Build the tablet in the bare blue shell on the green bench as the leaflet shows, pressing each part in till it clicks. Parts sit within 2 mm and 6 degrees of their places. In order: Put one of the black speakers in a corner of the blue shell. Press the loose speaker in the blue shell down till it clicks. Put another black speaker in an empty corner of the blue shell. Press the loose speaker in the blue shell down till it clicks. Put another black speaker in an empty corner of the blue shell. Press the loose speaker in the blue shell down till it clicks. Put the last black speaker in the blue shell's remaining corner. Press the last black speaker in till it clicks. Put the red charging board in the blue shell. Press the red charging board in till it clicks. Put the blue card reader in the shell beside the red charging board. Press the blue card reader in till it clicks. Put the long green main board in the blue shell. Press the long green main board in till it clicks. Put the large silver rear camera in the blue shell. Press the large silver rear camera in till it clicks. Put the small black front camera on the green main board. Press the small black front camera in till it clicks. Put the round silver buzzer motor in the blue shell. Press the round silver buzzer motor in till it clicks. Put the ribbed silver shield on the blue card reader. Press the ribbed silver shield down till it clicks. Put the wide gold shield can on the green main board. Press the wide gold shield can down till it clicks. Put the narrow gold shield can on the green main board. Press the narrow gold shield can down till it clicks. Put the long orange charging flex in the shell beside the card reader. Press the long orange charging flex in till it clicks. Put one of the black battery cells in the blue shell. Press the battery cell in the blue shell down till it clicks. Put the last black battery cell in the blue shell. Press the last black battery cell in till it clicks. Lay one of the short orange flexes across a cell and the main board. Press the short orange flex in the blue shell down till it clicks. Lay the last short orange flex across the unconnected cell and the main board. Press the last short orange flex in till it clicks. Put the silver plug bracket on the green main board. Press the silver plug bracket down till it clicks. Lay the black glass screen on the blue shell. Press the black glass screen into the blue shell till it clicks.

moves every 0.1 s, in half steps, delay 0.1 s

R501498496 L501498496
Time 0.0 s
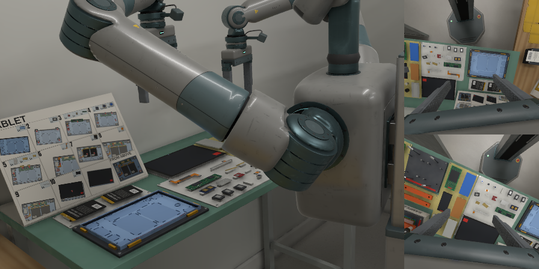C517 R527586613500600500450500414128e610502626 L471561545500600500450500414128e454509463

B501505500
B504518500
B508531499
B510536499
B508530500
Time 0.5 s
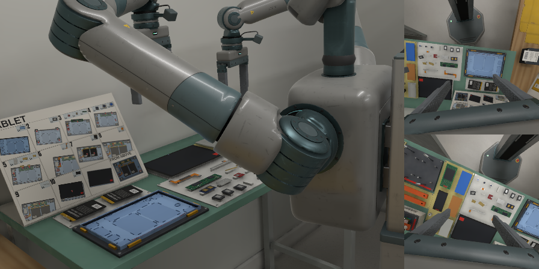C517 R519586605500600500450500414128e602501617 L463561537500600500450500414128e445509455

B504516500
hold
hold
hold
hold
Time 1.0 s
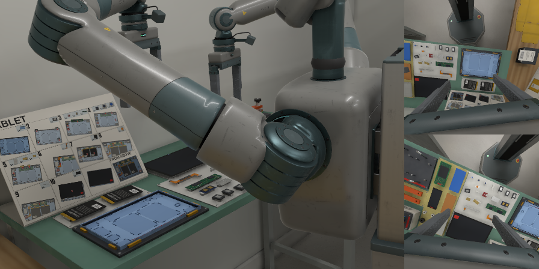C517 R518586603500600499449499414128e600502615 L462561536500600499449499414128e443509453

hold
hold
hold
hold
hold
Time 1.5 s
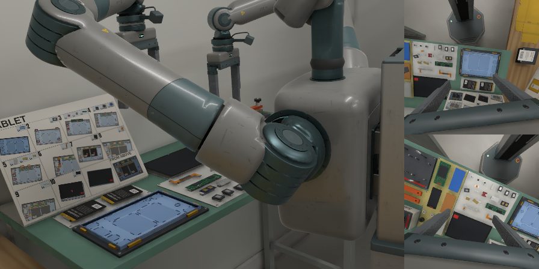C517 R517586602500600500450500414128e599502615 L461561534500600500450500414128e443509453

R500498498
hold
hold
hold
hold
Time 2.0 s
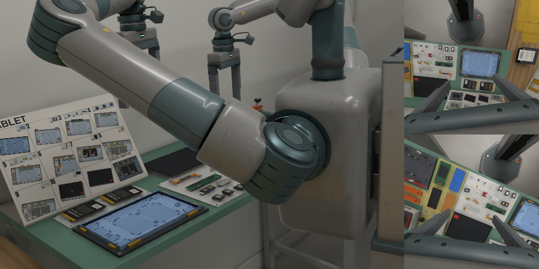C517 R517586602500600500450500414128e599502615 L461561534500600500450500414128e443509453

R502498498500502500500
R504496501500504500500
R505494505502506502500
R508492510502510502500
R511490515502514502500
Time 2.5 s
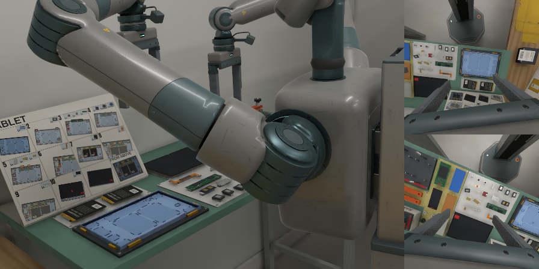C517 R517585603499600500447500415128e601502615 L461561534500600500450500414128e443509453

R514488519502518502500
R517484524501522504500
R521484527503524505500
R524484532503528505500e536502495
R527482535503532507500e538502494
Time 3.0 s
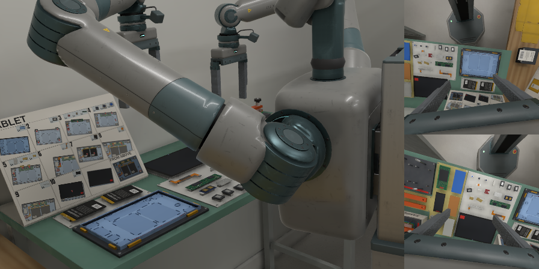C517 R521583609497600501435499424128e607503615 L461561534500600500450500414128e443509453

R531482537501536506500e542504493
R535482538501538506500
R536482541500540508500
R540482543498544508500
R542484544498546508500
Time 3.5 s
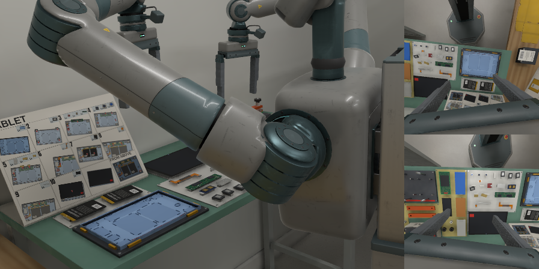C517 R527580617492600502417494444128e618506614 L461561534500600500450500414128e443509453

R544486544496548509500
R546488545496550509500e557526494
R548490545496552511500
R548494543494554511500
R548498541492556510500
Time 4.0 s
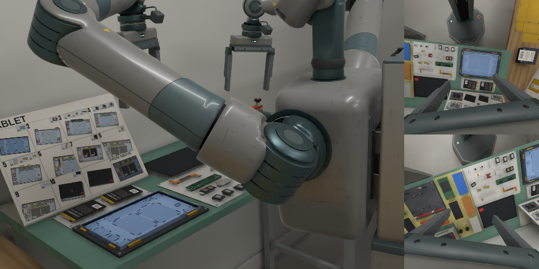C517 R537578628484599503403485481128e631512613 L461561534500600500450500414128e443509453

R548502541490558510500
R547506539488558510500
R543510536485558511500e548556504
R542514534483556511500e545562508
R538518531483556511500e541566509
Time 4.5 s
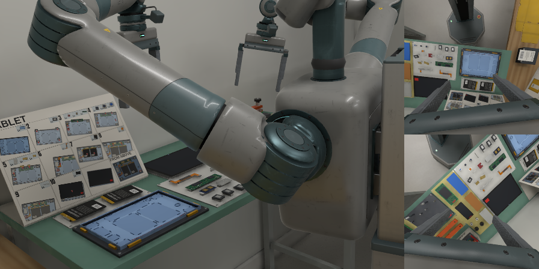C517 R545580635478598501404478518128e642523613 L461561534500600500450500414128e443509453

R533522528481556510500e535566510
R526526524479556510500e528570512
R520528523478556508500e521572515
R514532519476554507500e515574517
R507534516476552507500e508574518
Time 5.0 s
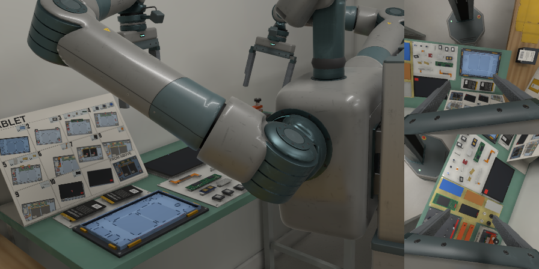C517 R551585641471596496421478557128e649537615 L461561534500600500450500414128e443509453

R499534512474552505500e502572521
R494534511474550505500e497574522
R486534507475548503500e488576526
R479532504475546501500e480572528
R471530502475544501500e471568531
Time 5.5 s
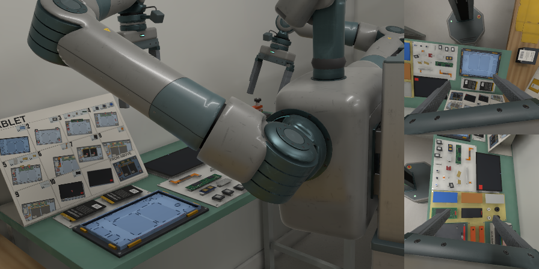C517 R549592644465593490446488584128e649551619 L461561534500600500450500414128e443509452

R465526501476542499500e465560531
R462522498476540499500e460556532
R456520497476540497500e454548531
R452516494478538495500e450542532
R450512493481536494500
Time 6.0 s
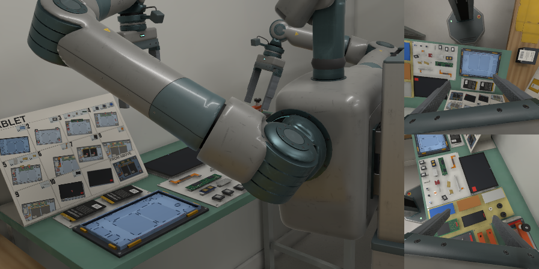C517 R541598644463592485473505596128e642562624 L461561534500600500450500414128e443509452

R448506493481536492500
R446502493483534492500e441524528 Le501500504
R447498491486534491500e439516526
R447494491488534491500e440504524
R447490489488534487500e437496525 Le501498504
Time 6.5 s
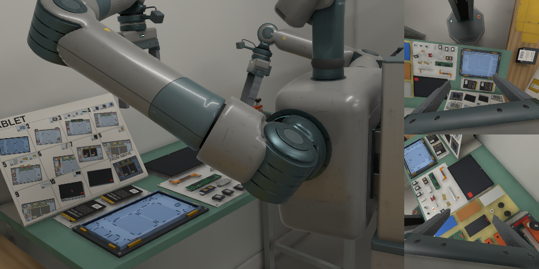C517 R531599643464592483496517598128e631567630 L461561535500600500450500414128e443509452

R455490490491532486500e440492520
R463488492493532486500e445488517
R471488494495530485500e450484516
R478486495496530483500e452480512
R487486495496530481500e457476511
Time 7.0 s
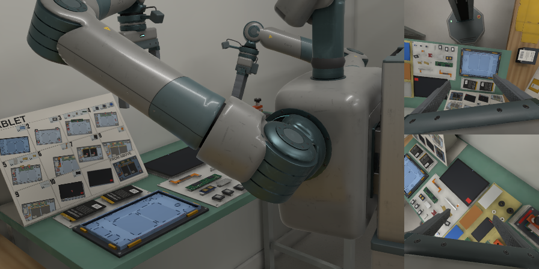C517 R523597642470594485520522595128e620564633 L461561534500600500450500414128e443508452

R492486498498530481500e459474510
R498486500500530480500e461472508
R502486500502528480500e466474507
R508484502502528480500e472472504
R510484502504526482500e475470503
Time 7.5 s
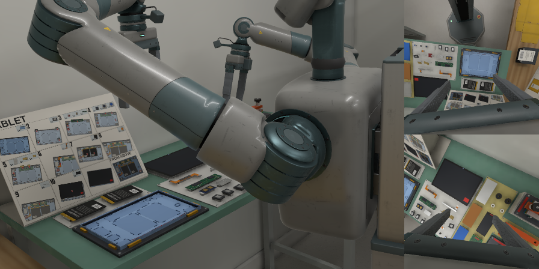C517 R523594642482598490544517588128e613559635 L461561534500600500450500414128e443508452

R512484503504526482500e479472502
R514484503506524483500e479476502
R514482503505524485500e479476502
R515482505505522485500e482474500
R515484505505520487500e482476500
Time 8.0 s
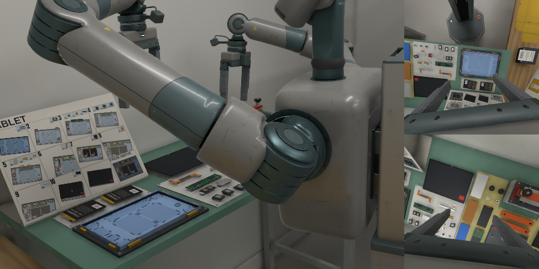C517 R525592643491599495559510580128e610553635 L461561534500600500450500414128e443508452

R513484505504518489500e486478499
R512484503506516489500e488482499
R512486503506514491500e488482499
R510488502504512493500e490486500
R508488502503510495500e490488500
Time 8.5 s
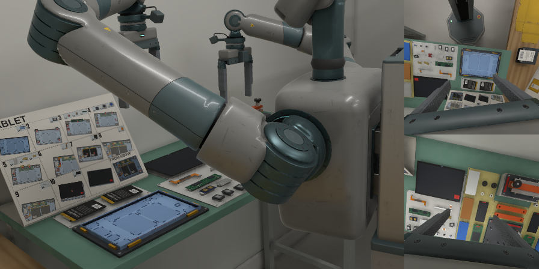C517 R527589645498600499568503574128e609550635 L461561534500600500450500414128e443508452

R506490499503508495500e490490500
R504492499503506497500e496492499
hold
hold
hold
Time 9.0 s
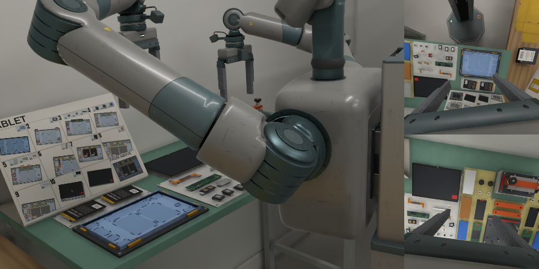C517 R528589645500600500571500571128e608548635 L461561534500600500450500414128e443508452

hold
hold
hold
R501494494
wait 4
B499498499
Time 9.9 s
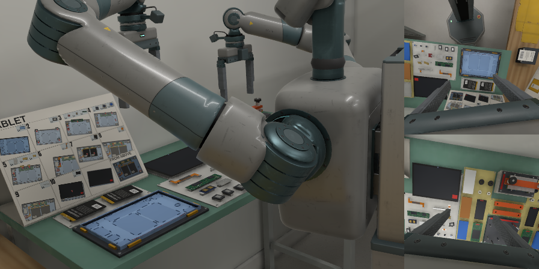C517 R528588645500600500571500571128e608548635 L461561534500600500450500414128e443508452

B497489497
B494475494
B491462490
B489452487
B487446485
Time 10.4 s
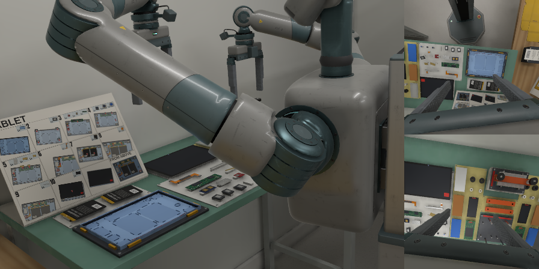C517 R544588657500600500573500569128e624548645 L473561548500600500447500415128e453508467

B486445485
B487449486
R498494491 B489456488
B492467491
B495480494
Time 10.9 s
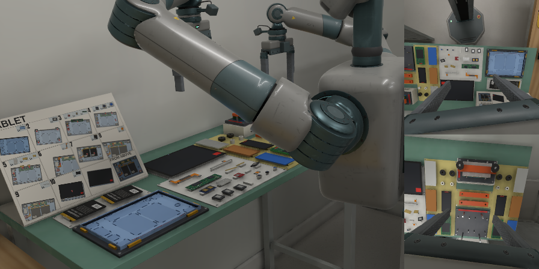C517 R573588678500600500576501565128e650548661 L497561574500600499443499418128e472508491

hold
hold
hold
hold
hold
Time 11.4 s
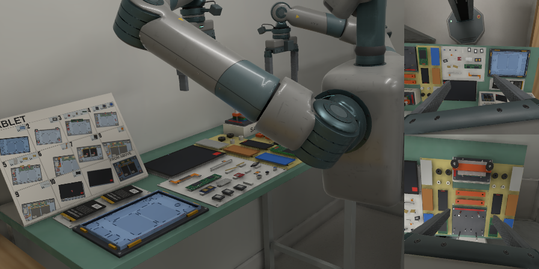C517 R573588678500600500576500565128e652548662 L497561573500600500443500418128e473508493

hold
hold
hold
R499496496 L506522489500502500460
L517550485500504500460
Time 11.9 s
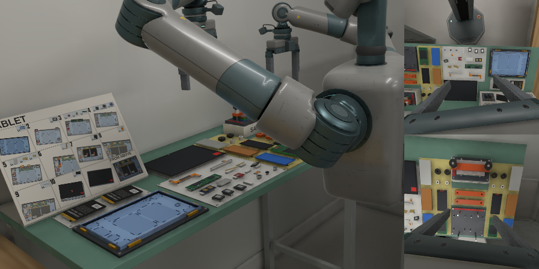C517 R574588678500600500576500565128e653548662 L498562574500600500443500418128e473509493

L529584478500504500460
L537606471500506500460e473540494
L540620466500506500460e470546496
L543624464500506500475e471548500
L543628464500506498500e472554506
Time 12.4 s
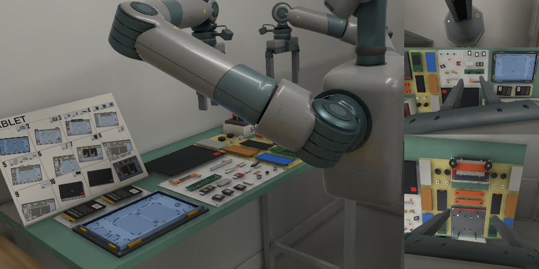C517 R574588678500600500576500565128e653548662 L504582569499600500440499420034e468516492

L544628467500508498500e473556511
L544630467500508498500e476558515
L544628467
L544628465500506498500
L543626464500506498500
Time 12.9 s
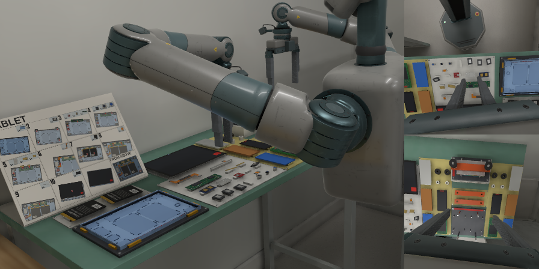C517 R574588678500600500576500565128e653548662 L514611562500600500436500423034e463527495

L540614468502508500500
L533598472502508500500e492552527
L525570479
L517546485
L510524490500502498500
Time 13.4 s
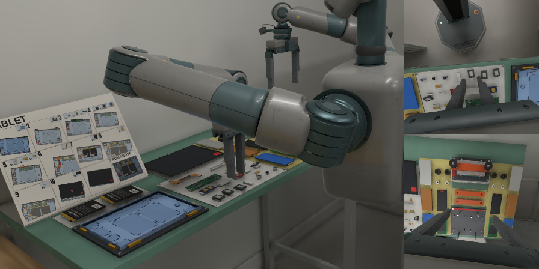C517 R574588678500600500576500565128e653548662 L519628558500600500433500426034e461537500

hold
hold
L500500498
hold
hold
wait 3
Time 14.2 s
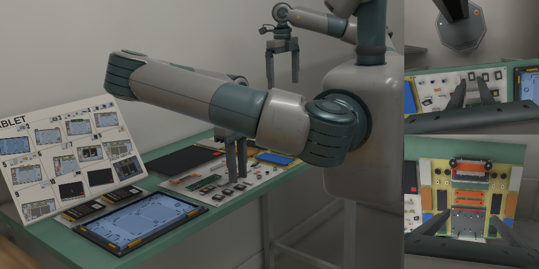C517 R574588678500600500576500565128e653548662 L520629558500600500432500426034e461538500

L501498496
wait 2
L506508491
L509520486
L509526486
L506524491
L503518495
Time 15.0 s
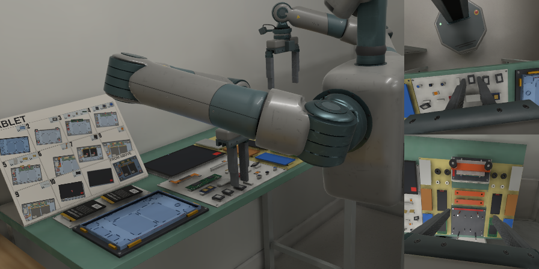C517 R574588678500600500576500565128e653548662 L521632556500600500432501426034e461540501

L503512497
hold
hold
hold
L500498498500498502476
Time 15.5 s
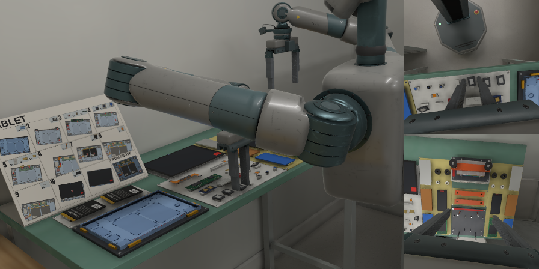C517 R574588678500600500576500565128e653548662 L521634556500600500432500426034e461542501

hold
hold
L500498498500500500500
hold
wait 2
L499482496
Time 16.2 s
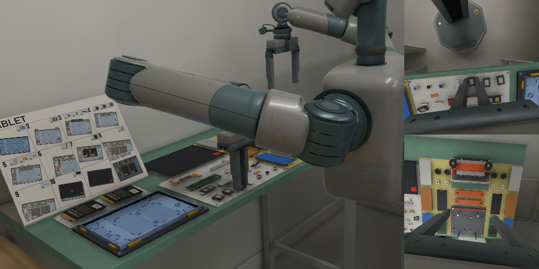C517 R574588678500600500576500565128e653548662 L521634556500600500433500426021e461541502

L497464493500498500500
L486456487500484502500
L474460476498466502500e497466465
L459472464495446503500
L445482453493434503500
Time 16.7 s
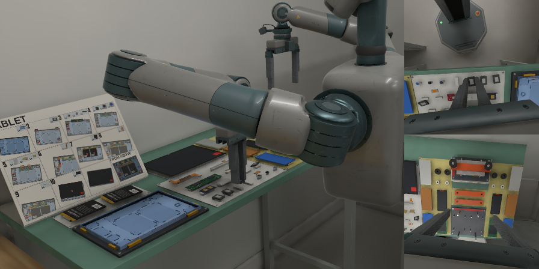C517 R574588678500600500576500565128e653548662 L518628554499600499441499419021e460536496

L436492447493426503500
L432496444493424503500
L431498442491424502500e483492425
L433498443491424502500
L432498444492422500500
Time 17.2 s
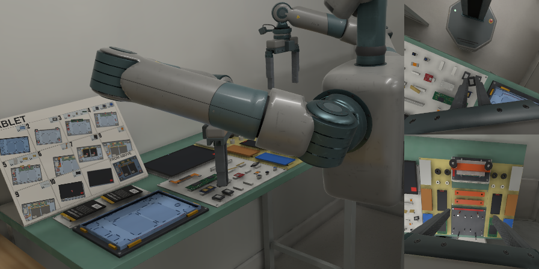C517 R574588678500600500576500565128e653548662 L505627544500600494489494401021e457534481

L433498443492422500500
L431498442492422498500
L431502442492424498500e491506418
L438514448493424496500e493512427
L448526456493428496500
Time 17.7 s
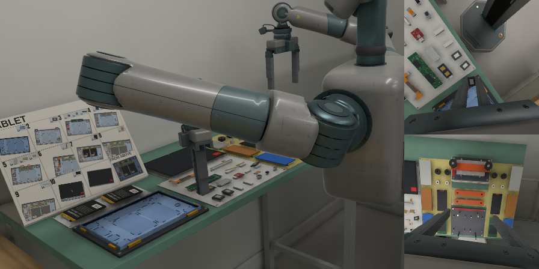C517 R574588678500600500576500565128e653548662 L492627533506599490541488410021e455535464

L462528467495440497500
L474522478496456499500
L486512487
L493506492
L499502496500496500500
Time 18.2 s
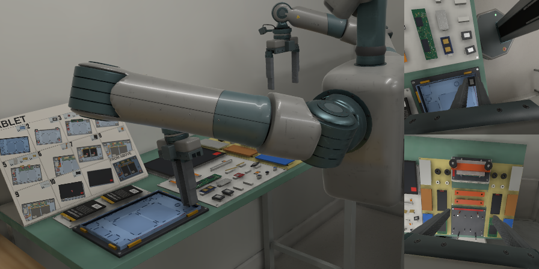C517 R574588678500600500576500565128e653548662 L485631528511599489569485429021e454538458

hold
hold
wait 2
L500506498
L500512498
L500514498
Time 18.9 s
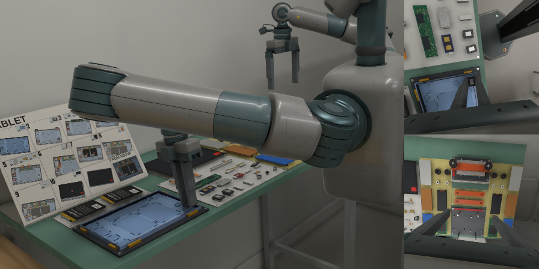C517 R574588678500600500576500565128e653548662 L485632528511599489570484430021e454539458

L500510498
hold
L500502498500500500510
L500500498500500500506
hold
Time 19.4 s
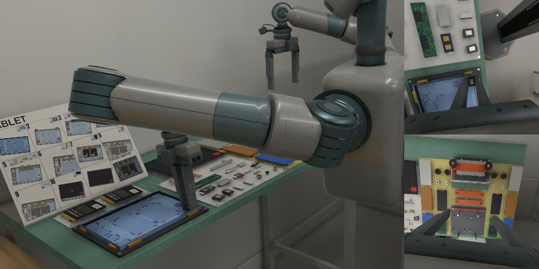C517 R574588678500600500576500565128e653548662 L485634528511599489570484430031e453540458

hold
hold
hold
L501492496510500508500
L499488496517500516500
L499486496520500521500
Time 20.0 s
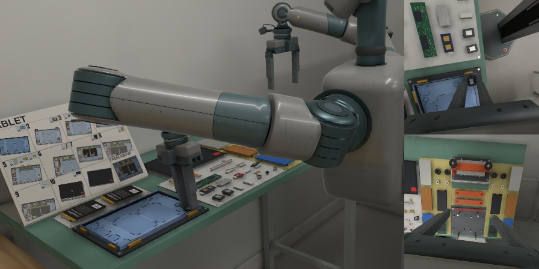C517 R574588679500600500576500565128e653548662 L485634528509599491570487430027e454539456

L501488496517500516500
L500492498512500511500e505488487
Le503492495
hold
L501498496500500500473
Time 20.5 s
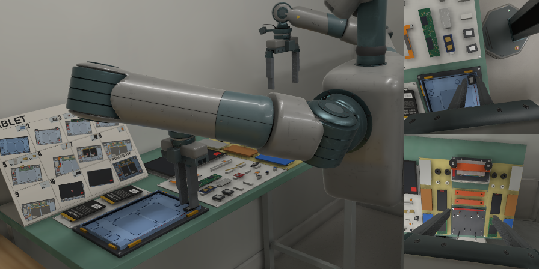C517 R574588678500600500576500565128e653548662 L485632528500600501571500429027e454537452

hold
hold
L500500498
hold
L500506498
L500514498
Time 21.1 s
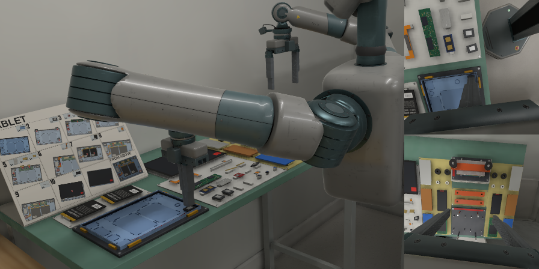C517 R574588678500600500576500565128e653548662 L485632527500600500571500429000e454537453

L501524496
L501530496
L500524498
hold
hold
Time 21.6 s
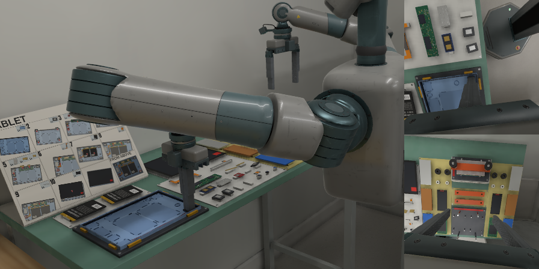C517 R574588678500600500576500565128e653548662 L485634527500600500571501429000e454539453

hold
hold
hold
L502492498
L508466502500498500540
L531450517500494500540e509462524
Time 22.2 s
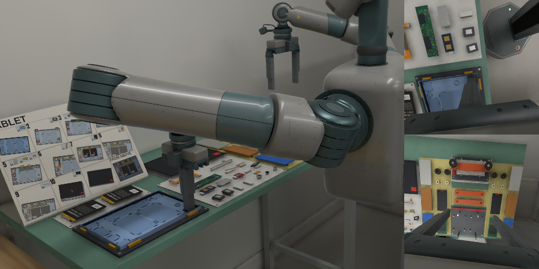C517 R574588678500600500576500565128e652548662 L485634528500600500571500429000e454538453

L560446535502490500540e512452558
L585462551502484500514e513454591
L596482559500482500500
L581502550500484500500
L559514537500488498500
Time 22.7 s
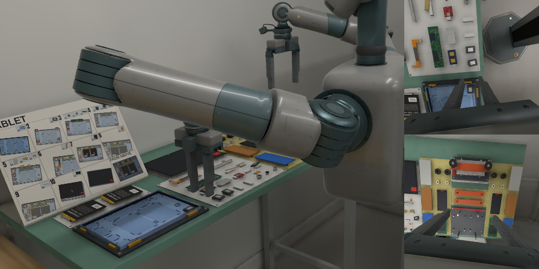C517 R574588678500600500576500565128e653548662 L498627536499600500577501436042e457530470

L535514520500492498500
hold
hold
hold
hold
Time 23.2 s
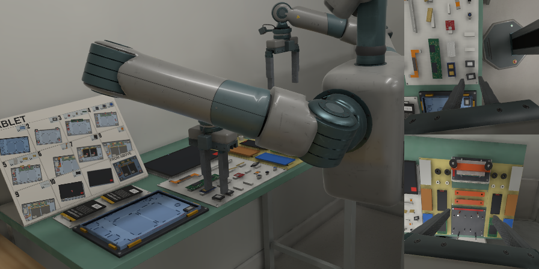C517 R574588678500600500576500565128e653548662 L503629540500600500579500439042e457531476

hold
hold
L503512503
L507524508
L507528508
L505526503
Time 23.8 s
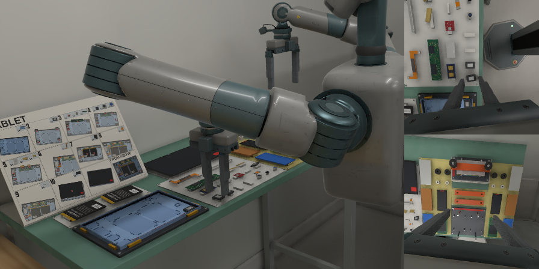C517 R574588678500600500576500565128e653548662 L504632541500600500579500439042e457533478

L502518500
hold
hold
L502502498
L502500498502500500476
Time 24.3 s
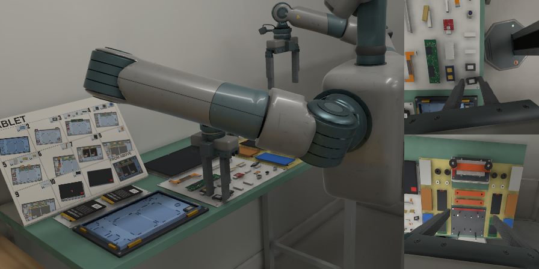C517 R574588678500600500576500565128e653548662 L504634542500600500579500439042e456534479

hold
hold
L499498496500500500500
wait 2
L500500498
hold
